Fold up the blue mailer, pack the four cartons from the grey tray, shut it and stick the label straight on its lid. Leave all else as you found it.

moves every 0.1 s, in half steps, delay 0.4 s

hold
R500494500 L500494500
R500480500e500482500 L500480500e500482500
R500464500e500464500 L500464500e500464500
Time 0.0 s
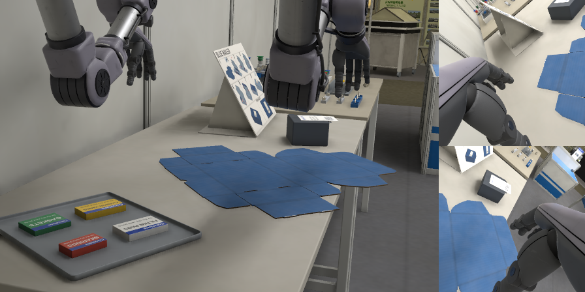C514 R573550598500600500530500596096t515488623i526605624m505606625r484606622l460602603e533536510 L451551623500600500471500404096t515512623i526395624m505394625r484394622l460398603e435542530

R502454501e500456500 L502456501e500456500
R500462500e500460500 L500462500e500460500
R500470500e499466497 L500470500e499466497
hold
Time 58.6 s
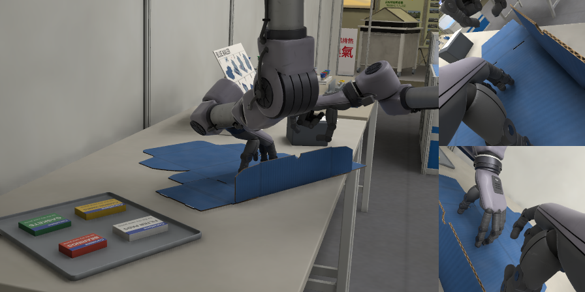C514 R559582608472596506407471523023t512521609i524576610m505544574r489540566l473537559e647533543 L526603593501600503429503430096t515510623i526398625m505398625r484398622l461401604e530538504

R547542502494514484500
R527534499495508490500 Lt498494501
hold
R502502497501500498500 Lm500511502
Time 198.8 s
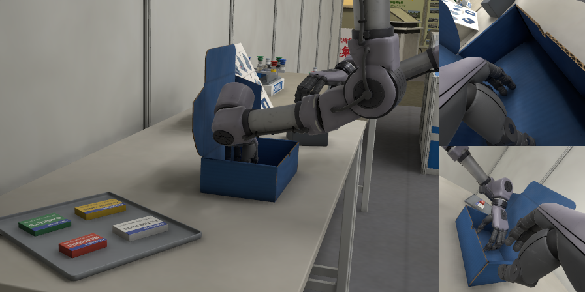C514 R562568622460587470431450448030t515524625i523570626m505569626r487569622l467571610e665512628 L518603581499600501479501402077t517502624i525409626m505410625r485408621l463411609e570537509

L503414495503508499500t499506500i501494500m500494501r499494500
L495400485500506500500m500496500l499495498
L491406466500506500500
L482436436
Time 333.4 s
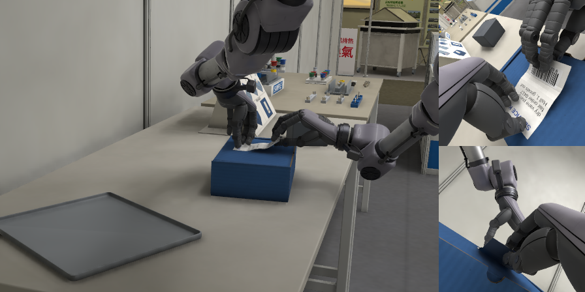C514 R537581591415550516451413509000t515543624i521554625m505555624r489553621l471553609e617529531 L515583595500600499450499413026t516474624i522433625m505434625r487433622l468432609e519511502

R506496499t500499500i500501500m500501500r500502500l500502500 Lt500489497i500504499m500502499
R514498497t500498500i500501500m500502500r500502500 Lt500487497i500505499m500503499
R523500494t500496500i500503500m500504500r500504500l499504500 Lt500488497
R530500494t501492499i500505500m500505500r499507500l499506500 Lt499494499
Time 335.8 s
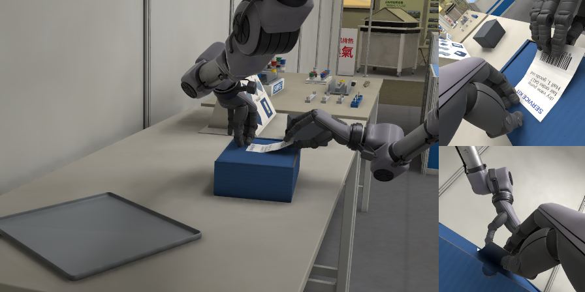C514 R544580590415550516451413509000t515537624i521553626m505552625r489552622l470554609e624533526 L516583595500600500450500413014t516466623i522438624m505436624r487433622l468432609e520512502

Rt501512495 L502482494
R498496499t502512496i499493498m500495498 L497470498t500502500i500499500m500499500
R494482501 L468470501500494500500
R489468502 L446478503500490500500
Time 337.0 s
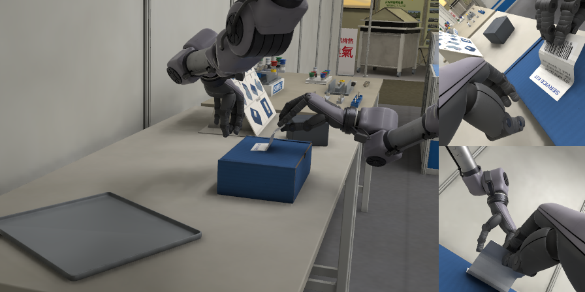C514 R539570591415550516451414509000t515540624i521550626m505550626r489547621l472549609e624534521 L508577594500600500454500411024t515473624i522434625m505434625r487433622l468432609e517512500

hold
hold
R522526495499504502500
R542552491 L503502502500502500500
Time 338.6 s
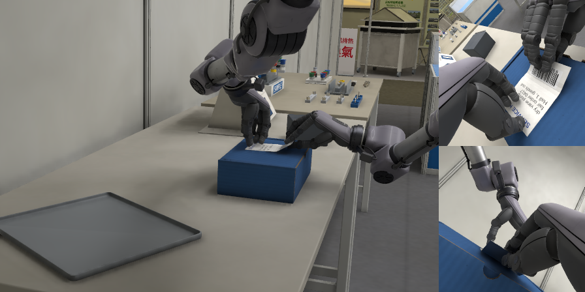C514 R544581589416550519451413511000t515539624i521550626m505550626r489548621l472549609e624534523 L523583594500600500441500419024t515473624i522434625m505434625r487433622l468432609e523512502

Rt501509497i500495498m500497499 Lt500488497i500504499m500503499
Rt500503499i500498499m500499499
R500498500t500499500i500501500m500501500r500501500 Lt500491498i500502499m500501499
R498496499l500501500 L505514496t500496500i500499500m500499500
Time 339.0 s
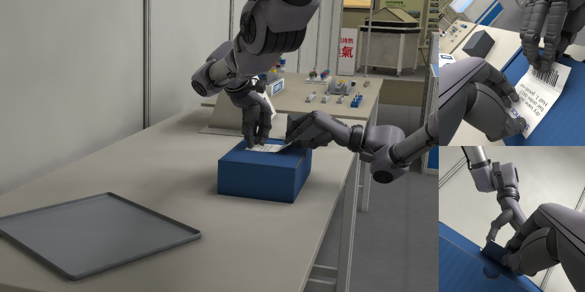C514 R544581590416550519451414511000t515539624i521550626m505550626r489548621l472549609e624534523 L523583595500600500441500419025t516474624i522435625m505434625r487433622l468432609e523511503

R498494499t500499500i500501500m500501500r500502500l500502500 Lt500502501
R498494499t500499500i500501500m500501500r500502500 Lt499503501i500497501m500497501
R498494499t500497500i500503500m500503500r500504500l499504500 Lt499504501i500496501
R497494501t500493500i501508500m500508500r499508500l498508500 Lt499505502
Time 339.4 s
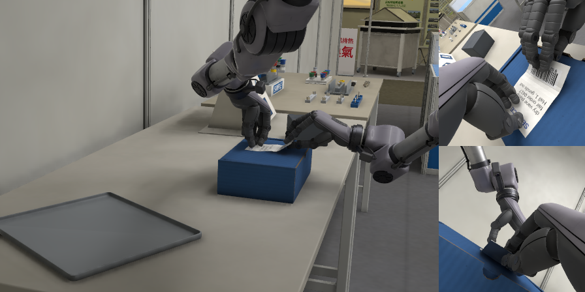C514 R544581590416550519451414511000t515539625i521551626m505551626r489548621l472549609e624534523 L523584595499600500441500419012t516466622i522440624m505438623r487433622l468432609e523511503

R497494501t500488500i501511500m500511500r499513501l498512500 Lt499506502
R500494500t500485499i501512500m500512500r499510500l497514500 Li500496501
R501496498t500483498i501511500m500511500r499512500 Lm500498501
Rt500486498r499509500l498508500 Li500497501
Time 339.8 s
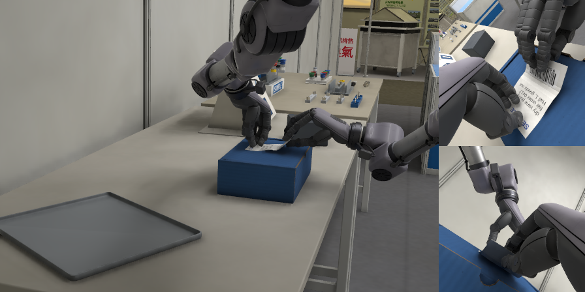C514 R543579590416550519451414511000t515538625i521552626m505552626r489550621l471550609e624534522 L523584595500600500441500419012t516465622i522439624m505437624r487433622l468432609e523511503

Rl499505500
hold
Rt500501501
Rt500503502
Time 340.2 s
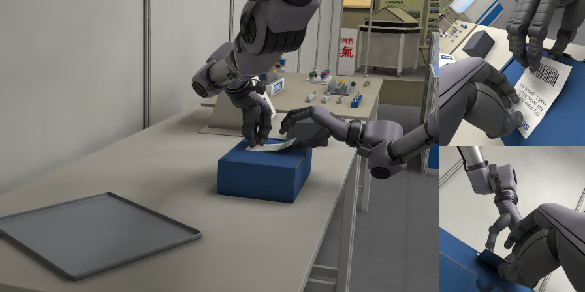C514 R543578590416550519451414511028t515522624i522565626m505566626r488563621l468565609e624534521 L524584595500600500441500419014t516466622i522437624m505436624r487433622l468432609e523511503

Rt499504502
Rt499505501
Rt500505500
Rt500505500
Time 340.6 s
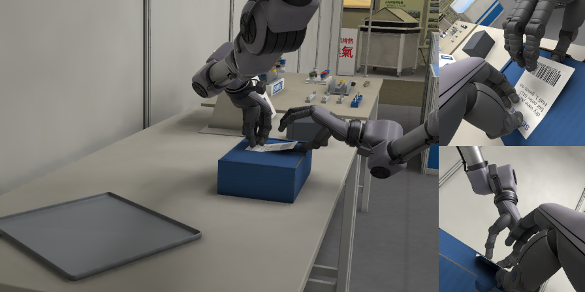C514 R543578590416550519451413511039t515515623i522569626m505569626r487570622l467570609e624534521 L524584595500600500441500419015t516466622i522437624m505436624r487433622l468432609e523511503

Rt500504500
Lt499506502
hold
R502502497
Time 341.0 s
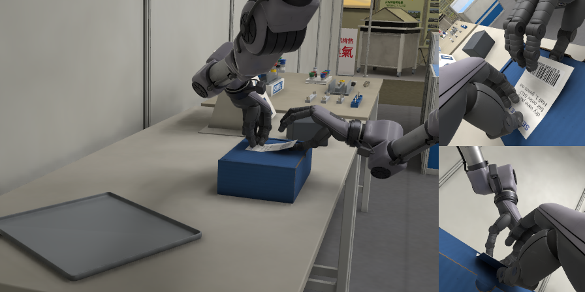C514 R543578590416550519451414511035t515520624i522569626m505569626r487570622l467570609e624534521 L524584595500600500441500419015t516466622i522437624m505436624r487433622l468432609e523511503

R508502495
R510502495
R510502495
R508502495
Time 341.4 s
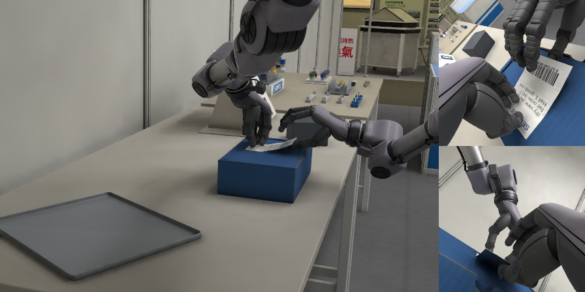C514 R543578590416550519451414511030t515524624i522569626m505569626r487570622l467570609e624534521 L524583595500600500441500419015t516466623i522437624m505436624r487433622l468432609e523511503

hold
hold
R501500498
hold
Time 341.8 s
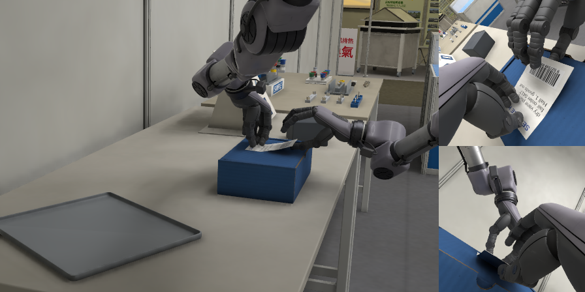C514 R544578590416550519451414511030t515524624i522569626m505569626r487570622l467570609e626535520 L524583595500600500441500419015t516466623i522437624m505435624r487433622l468432609e523511503

R509500497
R522500493
R533498507499504494500
R539490540495508485500
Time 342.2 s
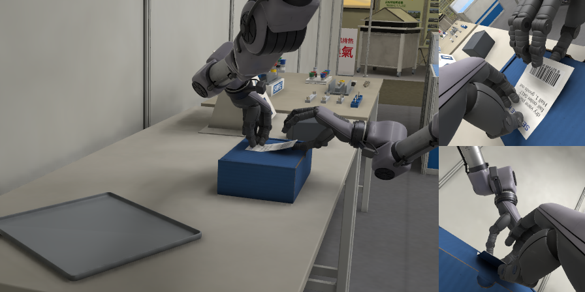C514 R545578589416550519451414511030t515524624i522569626m505569626r487570622l467570609e626535520 L524583595500600500441500419015t516466623i522437624m505435624r487433622l468432609e523511503

R530488567494510480500
R515492579493506478500
R502502573494502480500
R499512557497502483500
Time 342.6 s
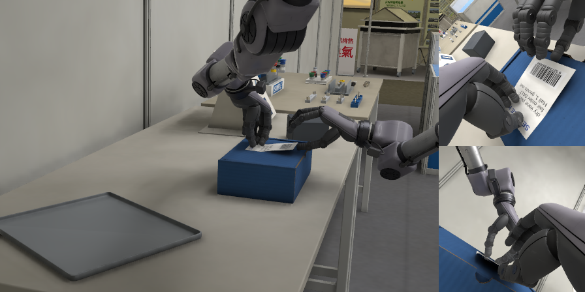C514 R549578590417552520450414512030t515524624i522569626m505569626r487570622l467570609e629536518 L524583595500600500441500419016t516466623i522436624m505435624r487433622l468432609e523511503

R498522532
R498526513499500497500
R499522502
hold
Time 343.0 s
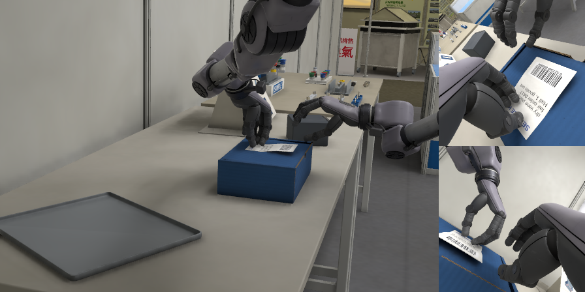C514 R553577606427565521438424518030t515524624i522569626m505569626r487570622l467570609e632533528 L524583595500600500441500419016t516467623i522436625m505435624r487433622l468432609e523511503

Rt499495501
R499506494t499493502
Rt499491502
Rt499490502 L504512491
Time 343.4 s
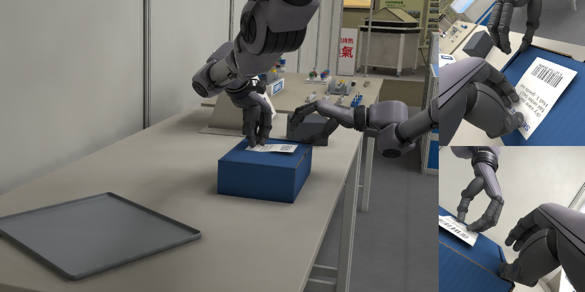C514 R553581611429568521435426519026t515529624i522569626m505569626r487570622l467570609e628530535 L524583595500600500441500419017t516467623i522436625m505435624r487433622l468432609e523511503

Rt499489502 L508512491498502499500
Rt499488502 L514510493498506499500
L520510492500508500500
Rt499487501 L520512492500508500500t502504501i500499501
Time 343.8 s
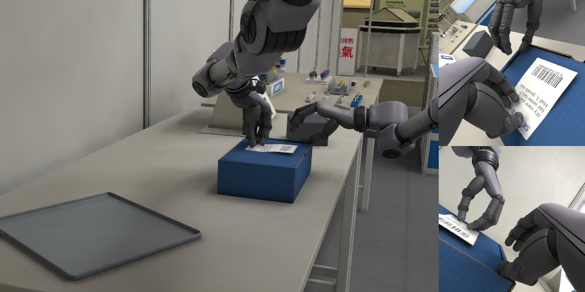C514 R553581611429568521435426519024t516530624i522569626m505569626r487570622l467570609e628530535 L524583595500600500441500419017t516467623i522436625m505435624r487433622l468432609e523511503

Rt498486501
Lt504501501
Rt498486502 Li500497500
Rt498485502 Lt504500500
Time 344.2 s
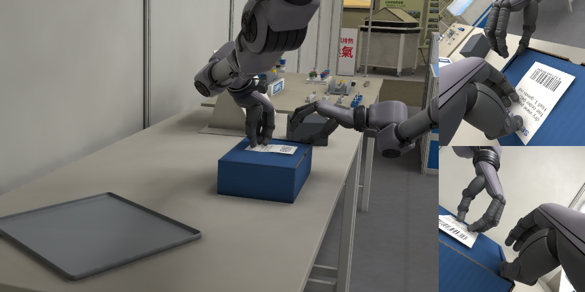C514 R552581611429568521435426519025t516529624i522569626m505569626r487570622l467570609e628530535 L525583595499600500439500421021t513470624i522435625m505434625r487433622l468432609e524511504

L513512487498504499500i500496500
Rt498484502 L531514482499512497500t505500500
Rt498484501 L544512481499516497500
Rt498483501 L546512480498518499500i500497501
Rt497483501 L546514480498520499500i500497501
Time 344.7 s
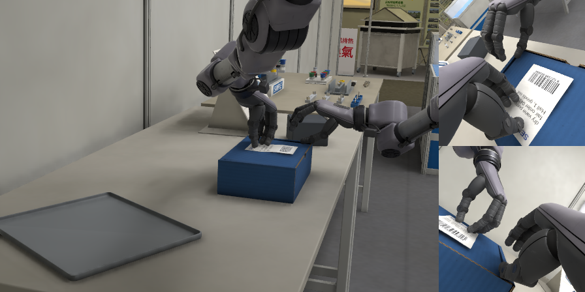C514 R552581611429568521435426519027t516527624i522569626m505569626r487570622l467570609e628530535 L527583596499600500437500423024t513473624i522434625m505434625r487433622l468432609e524511504

L546514480498518499500
Rt497483502 L539514473498514499500t502498500i500501500
Rt497483502 L524512463498510499500i500502500
Rt497482502 L510512456499506497500
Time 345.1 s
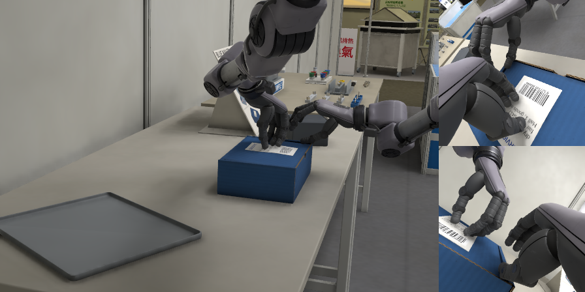C514 R552581611429568521435426519028t516527624i522569626m505569626r487570622l467570609e628530535 L534583594499600500429500430026t516474624i522433625m505434625r487433622l468432609e527512504

L497512453t502499501
Rt497481501 L487510461t501501501
L480510480498494499500t500504502
Rt497480501 L476510501498490499500
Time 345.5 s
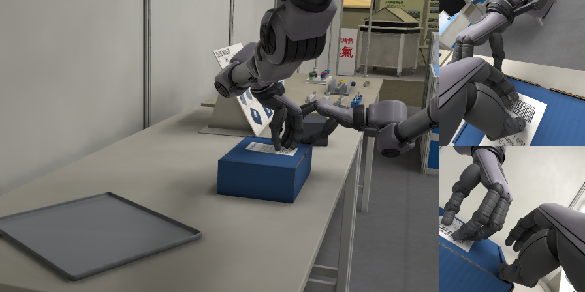C514 R552580611429568521435426519028t516526624i522569626m505569626r487570622l467570609e628530535 L541584590499600500421499438024t516472624i522433625m505434625r487433622l468432609e532516501

L472508517499488502500t499506501
Rt497479501 L476508518499490502500t496508501
Lt495508501
Rt497478501 L493510500t492507501
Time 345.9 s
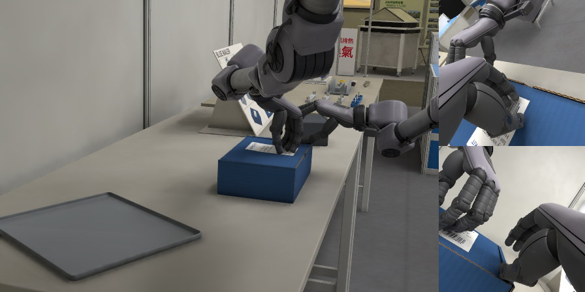C514 R552581611429567521435426519028t515526624i522569626m505569626r487570622l467570609e628530535 L539584584501600500422501438019t518468624i522433626m505434625r487433622l468432609e533521495

Lt494507501
Lt490506501
R501500498500500500500t498477501 L501500498500500500500t492507501
Lt491507501
